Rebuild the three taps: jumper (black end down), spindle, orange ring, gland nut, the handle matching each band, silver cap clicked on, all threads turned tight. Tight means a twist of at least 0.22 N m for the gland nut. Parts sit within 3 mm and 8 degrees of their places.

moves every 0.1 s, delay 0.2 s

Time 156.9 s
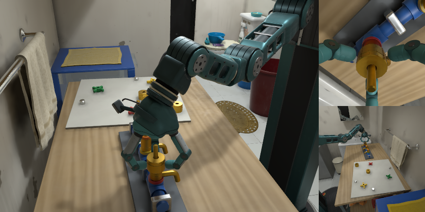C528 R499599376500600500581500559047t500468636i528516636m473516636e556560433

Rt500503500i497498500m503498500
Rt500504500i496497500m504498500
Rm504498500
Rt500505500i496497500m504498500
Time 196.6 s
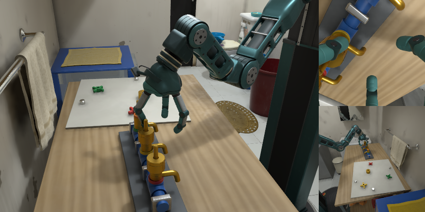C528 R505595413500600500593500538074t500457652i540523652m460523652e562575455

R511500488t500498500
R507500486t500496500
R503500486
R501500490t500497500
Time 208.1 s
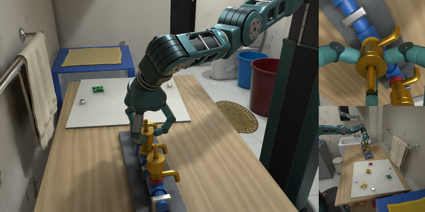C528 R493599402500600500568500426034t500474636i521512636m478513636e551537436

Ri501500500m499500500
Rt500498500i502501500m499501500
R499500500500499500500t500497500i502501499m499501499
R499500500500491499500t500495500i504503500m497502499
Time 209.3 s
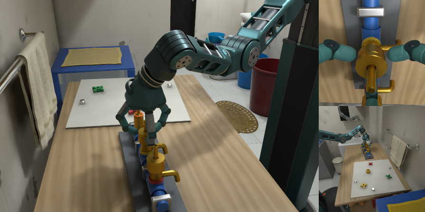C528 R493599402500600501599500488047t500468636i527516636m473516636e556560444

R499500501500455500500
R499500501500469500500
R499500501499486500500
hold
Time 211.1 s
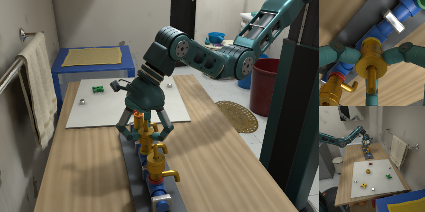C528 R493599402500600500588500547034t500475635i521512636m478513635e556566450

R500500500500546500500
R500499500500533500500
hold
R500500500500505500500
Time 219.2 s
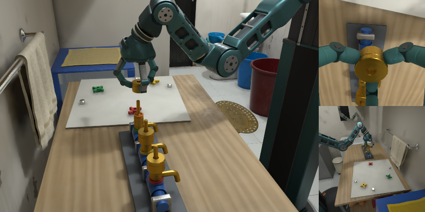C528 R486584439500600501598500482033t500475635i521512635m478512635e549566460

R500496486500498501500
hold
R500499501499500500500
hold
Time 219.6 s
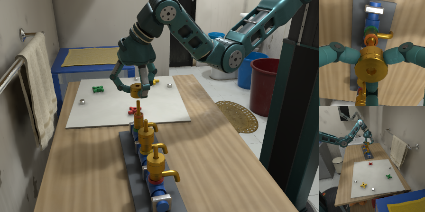C528 R486581429499600501599501487033t500475635i521512635m478512635e549562456

hold
R501504500500500501500
R501507500501500502500
R501509500
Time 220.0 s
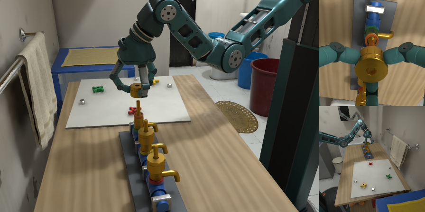C528 R486581429500600500599500487033t500475635i521512635m478512635e549563456

R500508500
R500511500
R500513500
R500515500
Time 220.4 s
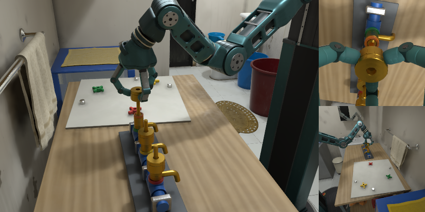C528 R486585429498600501599502487033t500475635i521512635m478512635e551565456

R500515500
R500518500
R500520500
R500520501
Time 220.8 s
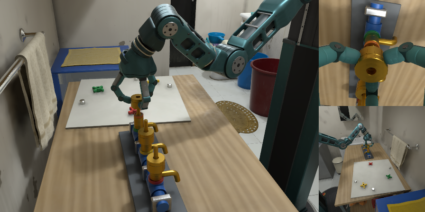C528 R486591429498600501599502487033t500475635i521512635m478512635e552568457

R500517501500502500500
R500509500500515500500
R500503500499530500500
R500501500499538501500
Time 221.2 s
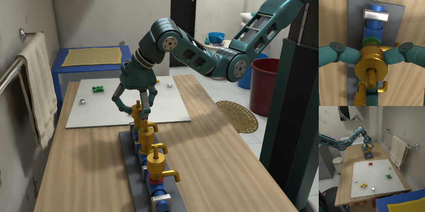C528 R486599429498600501599502484033t500475635i521512635m478513635e554570458

R500500500500539501500
R500500500500539500500
R500500500499537500500
R500500501499524501500
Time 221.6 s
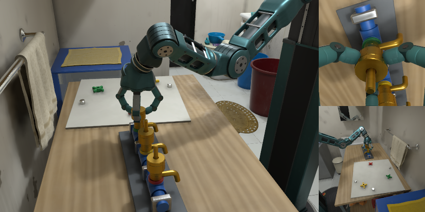C528 R486599429498600501582502442033t500475635i521512635m478513635e552565454

hold
hold
R500500501500500500500
hold
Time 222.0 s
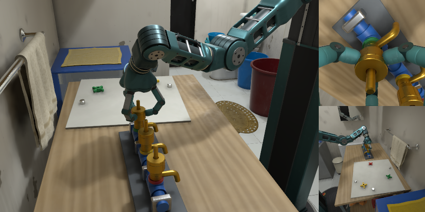C528 R486599429498600501557502418033t500475635i521512635m478513636e549559451

hold
Rt500510495i485491491m515491490
Rt500504498i494497497m506497497
Rt500499500i500500501m500500501
Ri501501500m499501500
R500500500t500498500i502501500m499501500
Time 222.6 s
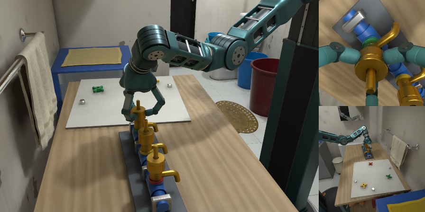C528 R486599429498600501556502417034t500475635i521512635m478513636e549558451

R500500500500496500500t500498499i502501499m498501499
R500500500500478499500t500494501i505503501m496503501
R500500500500457499500t500492507i510506509m489506509
R500500500501446500500t500485516i511506514m486508516
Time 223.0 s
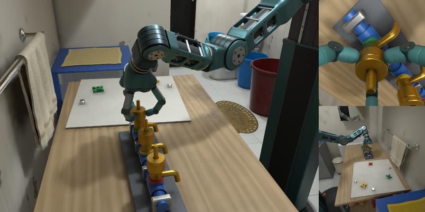C528 R486599429498600501560502420039t500472635i523514635m476514636e550561452

R500499501501444500500t500486515i513507515m488507514
R500500501501444500500i508505509
R499499501500448500500
R500494500500467500500
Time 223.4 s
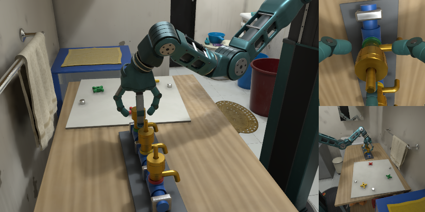C528 R486599429499600501598502482072t500456651i538522651m461523651e554571459

R500489500499487499500
R500486500
R500487500
R506491503
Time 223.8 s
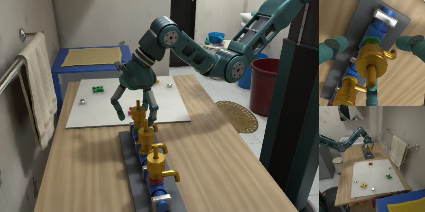C528 R486597429499600501598501522076t500454653i540523653m460523653e554573462

R512497507500500499500
R515500510
R515500511
R512501512
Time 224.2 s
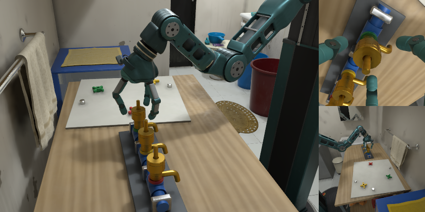C528 R489593431500600500598500522076t500454652i540523653m460523653e554574463

R509501512
R510501510
R513500508t500505500
R515500505t500506499
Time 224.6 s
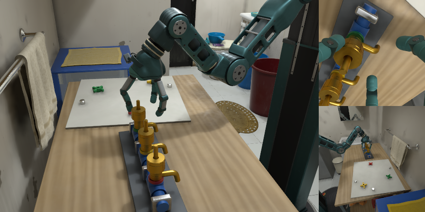C528 R493594435499600500598501522079t500450653i540523653m460523653e556577465

R516501501t500507499
R516501496t500507499
R516501491
R513500487
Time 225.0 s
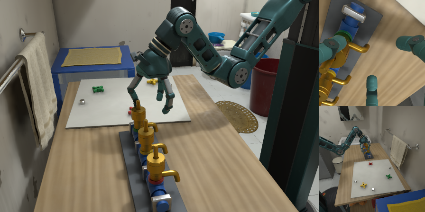C528 R499594438499600500598501521076t500454652i540523653m460523653e560580466

R510500484
R505500483t500499501
R500500484t500497501
R495500485t500496501
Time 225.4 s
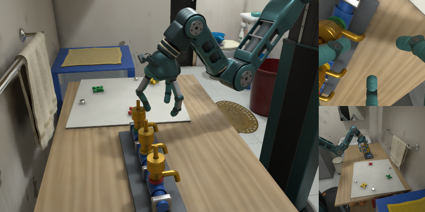C528 R504594434500600500598500522073t500458652i540523653m460523653e562581464

R491500487
R488501490t500495500
R486500493
R484500498t500494500
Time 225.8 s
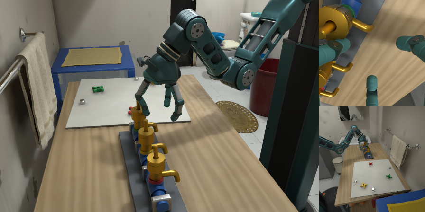C528 R503594427500600500598500522074t500457653i540523653m460523653e561578461

R483500503t500494500
R485500507
R487501511t500496500
R490501513
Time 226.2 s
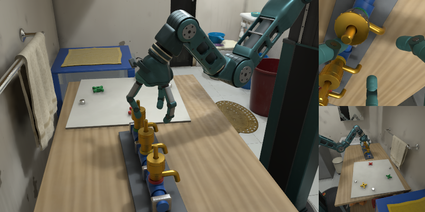C528 R497594425500600500597500523076t500454652i540523653m460523653e558575460

R493500514t500501500
R497500515t500503500
R500500514t500504500
R503500513t500505500
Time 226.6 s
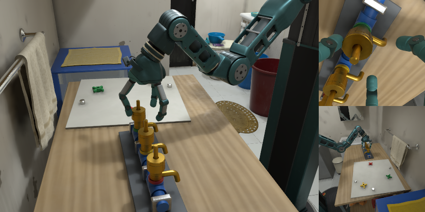C528 R492594430500600500598500522080t500449652i540523653m460523653e555575463

R506500512t500506500
R510501511t500507500
R513500509t500507500
R515500505t500508500
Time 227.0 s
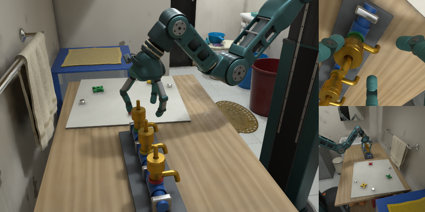C528 R493594435500600500598500522079t500449653i540523653m460523653e556576465

R516500501
R517501496t500506499
R516501492
R513500488
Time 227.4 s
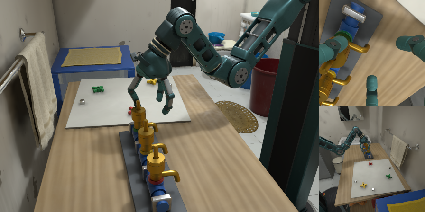C528 R498594438500600500598500521076t500455653i540523653m460523653e559579466

R509500486t500498500
R505500484t500496501
R501500484t500495501
R496500485
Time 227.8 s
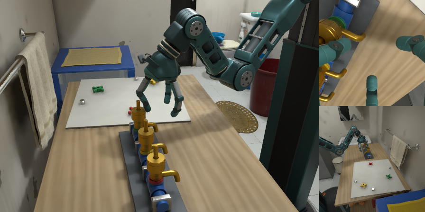C528 R504594434500600500598500522073t500458652i540523653m460523653e562581464

R491500487t500496500
R487501490t500495500
R486501493
R490500498t500495500
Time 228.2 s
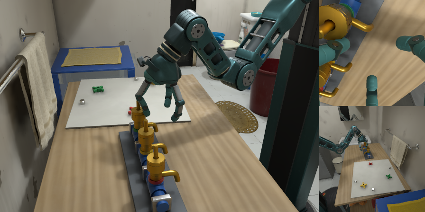C528 R502594427500600500598500522075t500456652i540523653m460523653e560578460

R494500501
Rt500495501
hold
hold
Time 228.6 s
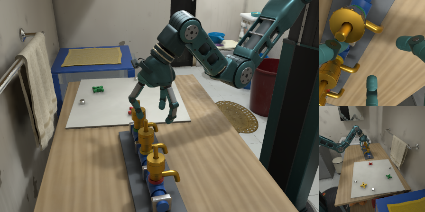C528 R499594425500600500597500522076t500454652i540523653m460523653e559576460

R499500502
Rt500498500
Rt500499500
R494500503
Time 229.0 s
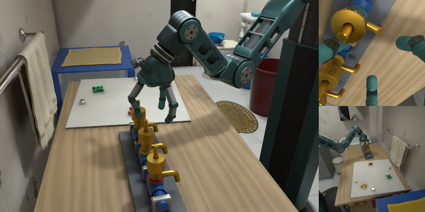C528 R499594425500600500597500522077t500452653i540523653m460523653e559576460

R489500504
R486500507t500499500
R487501510
R490501513t500500499
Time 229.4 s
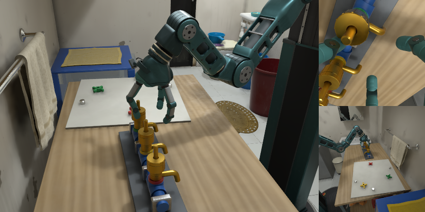C528 R497594425500600500597500523077t500452653i540523653m460523653e557575460

R493500514t500502499
R497500515
R500500515t500505500
R503500515t500506500
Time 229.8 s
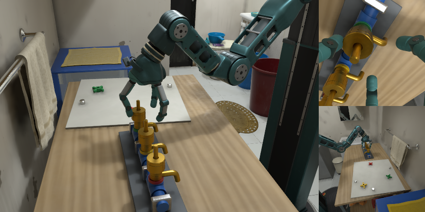C528 R492594430500600500597500522079t500449652i540523653m460523653e556575462

R506500515t500507500
R510501513t500508500
R513501510
R516501506t500508499
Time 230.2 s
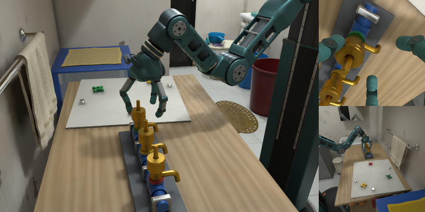C528 R493594434500600500598501522079t500450653i540523653m460523653e556576465

R517501502
R517501496t500506499
R516501492
R514500488t500500501
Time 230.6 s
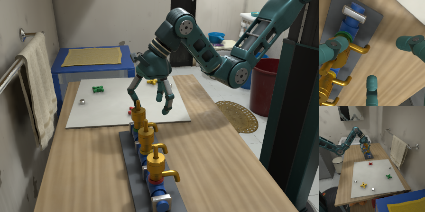C528 R499594438500600500598500521074t500457652i540523653m460523653e560580466

R510500487t500498501
R506500485t500496501
R501500485t500495500
R496500485
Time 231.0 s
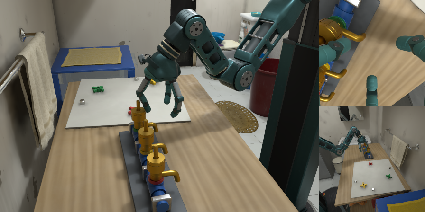C528 R504594433500600500598500522073t500459652i540523653m460523653e562581463

R492500487t500497500
R488500489
R485501493t500495501
R484501498t500494501
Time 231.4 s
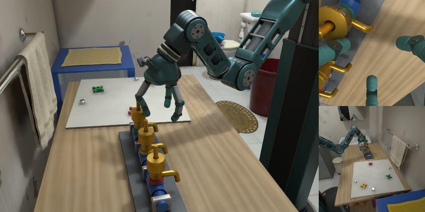C528 R502594427500600500598500522074t500457652i540523653m460523653e560578460

R484501503t500494501
R485501507t500494500
R486501510t500495500
R490501513
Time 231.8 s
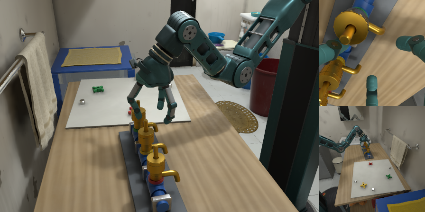C528 R497594425500600500597500523076t500454653i540523653m460523653e557575460

R493501514
R497500515t500502500
R500500514t500504500
R503500513t500505500
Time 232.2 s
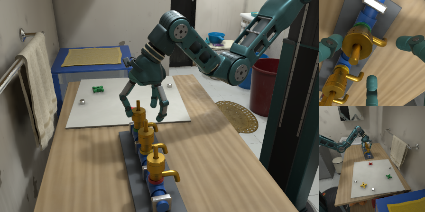C528 R493594429500600500598500522080t500448653i540523653m460523653e556575462

R506501513t500506500
R509500512t500507500
R512500509t500508499
R515500505t500508499
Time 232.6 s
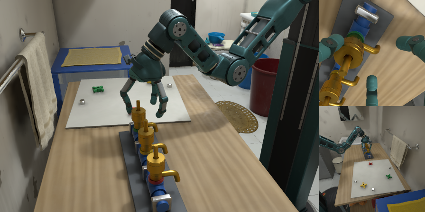C528 R493594435500600500598500522080t500449653i540523653m460523653e556577465

R517500501t500508499
R517500496
R516500492
R513500488
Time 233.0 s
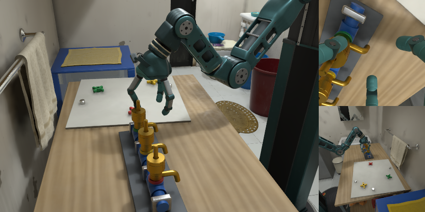C528 R498594438500600500598500521076t500454652i540523653m460523653e559580466

R509501487t500498500
R505501485t500496501
R501500484t500495501
R496500484t500495501
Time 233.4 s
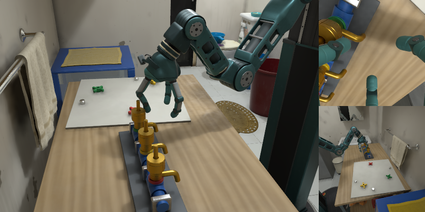C528 R504595434500600500598500522073t500458652i540523653m460523653e562581464

R492500486t500496500
R488500489t500495500
R485500493t500494500
R483500498
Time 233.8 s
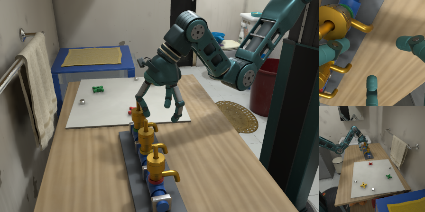C528 R503595427500600500598500522074t500456652i540523653m460523653e561578460

R483500503
R485500507t500496501
R488500509
R492501508t500499500
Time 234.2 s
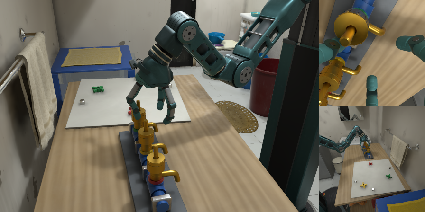C528 R497595425500600500597500522077t500453652i540523653m460523653e558576460

Rt500501500
R499500503t500502500
Rt500504500
Rt500505499
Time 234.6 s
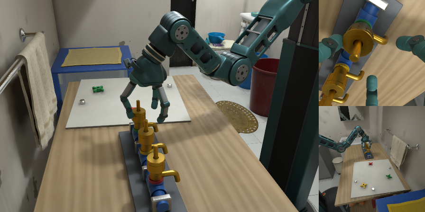C528 R494595427500600500598500522080t500449653i540523653m460523653e556575461

R499500506t500506499
R497500510t500506499
R498500514t500507499
R500500514
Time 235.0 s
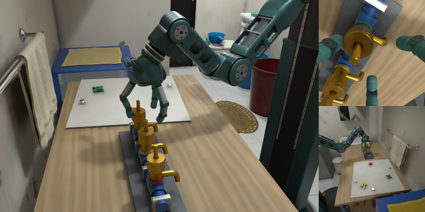C528 R493595429500600500598500522079t500450652i540523653m460523653e556575462

R504501515t500507500
R507501514t500508500
R511501512
R512501509t500509499
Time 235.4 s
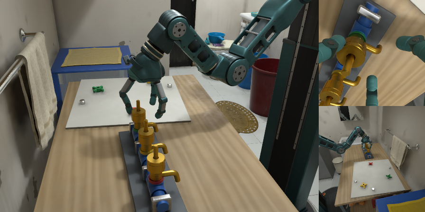C528 R493595435499600500598501522078t500451653i540523653m460523653e556577465

R503501507
R491501504t500507499
R484500496t500503499
R485500487t500501497i498499500m502499500
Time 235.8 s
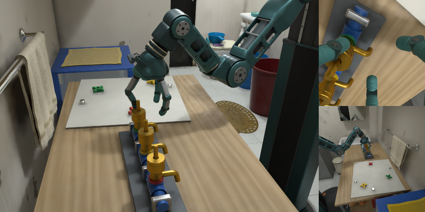C528 R495595438500600500598500521073t500458652i540523653m460523653e557579466

R486501479t500503492i493496492m507496492
R486502476t500507487i489494486m510494486
R490504483500498501500t500508488i490494485m510494485
R496507492500497501500t500509496i493496499m507496499
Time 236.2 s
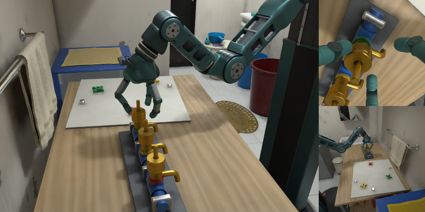C528 R487595431500600500598500522058t500464644i533519646m467519646e553572463

R500510499499496500500t500496505i501500499m500500499
R501510501499495500500t500497501i499500497m501499497
R500506501t500498497m500500495
R500502500t500505495i498499499m502499499
